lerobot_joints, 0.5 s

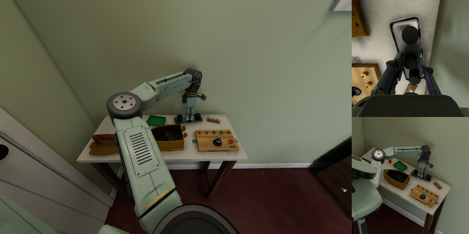R joints -58 105 94 83 -106 -88 -136, 783 158 48, 0 -1 -100, 93 38 0, 36. Torso joints 602. Base. Camera 234 31 520, 70 28 -66, 37 -93 0
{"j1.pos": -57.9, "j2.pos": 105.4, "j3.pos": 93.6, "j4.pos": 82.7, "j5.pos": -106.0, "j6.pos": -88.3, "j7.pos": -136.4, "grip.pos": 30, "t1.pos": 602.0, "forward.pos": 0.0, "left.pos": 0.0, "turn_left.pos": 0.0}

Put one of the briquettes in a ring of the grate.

{"j1.pos": -57.9, "j2.pos": 106.7, "j3.pos": 93.1, "j4.pos": 82.4, "j5.pos": -107.0, "j6.pos": -89.2, "j7.pos": -134.7, "grip.pos": 24, "t1.pos": 602.9, "forward.pos": -0.2, "left.pos": 0.1, "turn_left.pos": 0.0}
